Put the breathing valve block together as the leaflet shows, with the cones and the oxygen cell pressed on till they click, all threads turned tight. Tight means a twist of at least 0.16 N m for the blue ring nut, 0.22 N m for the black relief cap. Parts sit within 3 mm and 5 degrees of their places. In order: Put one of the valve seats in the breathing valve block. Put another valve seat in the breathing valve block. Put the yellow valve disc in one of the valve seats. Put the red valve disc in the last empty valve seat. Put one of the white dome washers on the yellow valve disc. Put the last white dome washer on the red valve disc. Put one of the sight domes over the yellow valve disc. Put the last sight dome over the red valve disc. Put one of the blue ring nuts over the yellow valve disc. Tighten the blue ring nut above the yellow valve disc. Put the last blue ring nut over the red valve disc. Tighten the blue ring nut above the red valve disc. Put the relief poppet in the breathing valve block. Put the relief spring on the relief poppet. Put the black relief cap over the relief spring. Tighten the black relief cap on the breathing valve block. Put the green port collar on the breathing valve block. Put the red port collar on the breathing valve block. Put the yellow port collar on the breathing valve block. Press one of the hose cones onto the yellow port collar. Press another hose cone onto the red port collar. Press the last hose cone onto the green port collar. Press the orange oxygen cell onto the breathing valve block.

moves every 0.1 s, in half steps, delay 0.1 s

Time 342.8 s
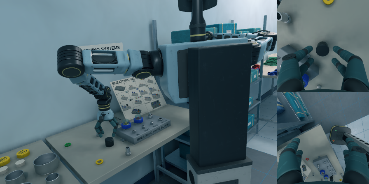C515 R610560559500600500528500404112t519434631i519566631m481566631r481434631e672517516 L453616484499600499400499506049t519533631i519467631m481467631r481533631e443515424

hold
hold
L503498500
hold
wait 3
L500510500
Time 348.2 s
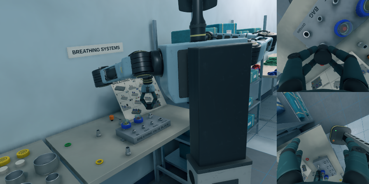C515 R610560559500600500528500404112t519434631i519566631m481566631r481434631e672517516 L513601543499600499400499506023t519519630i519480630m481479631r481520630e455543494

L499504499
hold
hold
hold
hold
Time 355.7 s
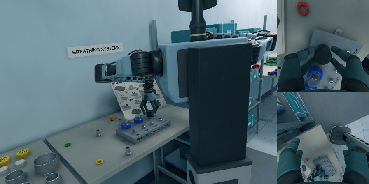C515 R610560559500600500528500404112t519434631i519566631m481566631r481434631e672517516 L512614544500600500594500467039t519528631i519472631m481472631r481528631e456539496

L500500497500348500500
L499500499500346500500e501512499
L499500499501346501500
L500498497501346501500
L500498497501348501500
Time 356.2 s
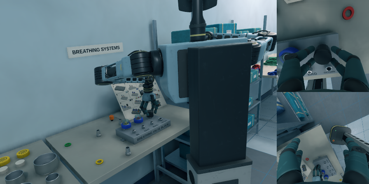C515 R610560559500600500528500404112t519434631i519566631m481566631r481434631e672517516 L512614544500600500572500570039t519528631i519472631m481472631r481528631e456542495

L500500497500348500500
L500500497500348500500e501508499
L499500499500348500500
L500500497501348501500
L500500497501348501500
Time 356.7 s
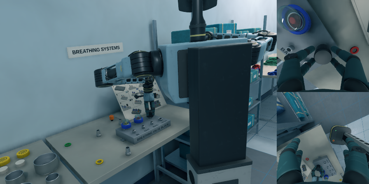C515 R610560559500600500528500404112t519434631i519566631m481566631r481434631e672517516 L512614544500600500481500598039t519528631i519472631m481472631r481528631e456544495

L500498497500374500500t500495500i500504500m500505500r500494500
L500498497500420500500
Lt500495500i500504500m500505500
Lt500495500i500504500m500505500r500494499
Lt500499500i500504500m500505500r500500499
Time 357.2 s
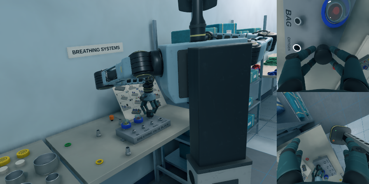C515 R610560559500600500528500404112t519434631i519566631m481566631r481434631e672517516 L512614544499600500417500555031t519523631i519476631m481477631r481524631e456546494

L500500497i500501501m500505500
Lt500494498i500507498m500507498r500491498
Lt500488496i500515495m500515495r500481494
Lt500483494i500522491m500521491r500474490
Li500521492m500521491r500476491
L500498497500526500500t500486495m500521491
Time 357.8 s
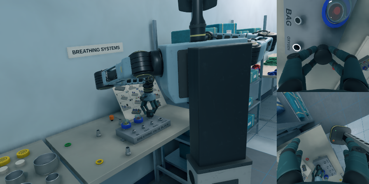C515 R610560559500600500528500404112t519434631i519566631m481566631r481434631e672517516 L512614544500600499417500555025t519520630i519479630m481480631r481521630e456546494

L500498497500574500500
L500498497500618500500
L500498497500644500500
L500498497500652500500
L500498497499654499500e500480508
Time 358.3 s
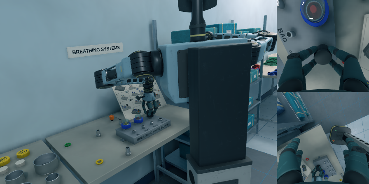C515 R610560559500600500528500404112t519434631i519566631m481566631r481434631e672517516 L512614544499600500467500595024t519520630i519479630m481480630r481520630e456545495

L500498497499654499500
L500498497499654499500
L500498497500656500500
L500498497500656500500
L500498497500656500500
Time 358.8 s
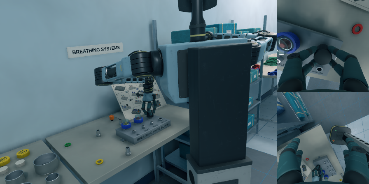C515 R610560559500600500528500404112t519434631i519566631m481566631r481434631e672517516 L512614544499600499571501570024t519520630i519479630m481480631r481520630e456541496

L500498497499654499500
L500498497499654499500
L501498499499654499500t499487496r501479492e502482507
L501498499500654500500
L501498499500654500500
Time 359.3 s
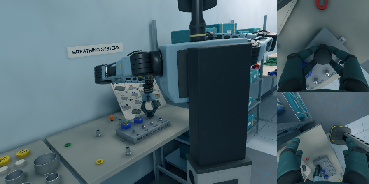C515 R610560559500600500528500404112t519434631i519566631m481566631r481434631e672517516 L512614544499600499594500467024t519520630i519479630m481480631r481520630e456539497

L501498499499656499500
L501498499499656499500
L501498499499656499500
L501498499500654500500
L501498499500654500500
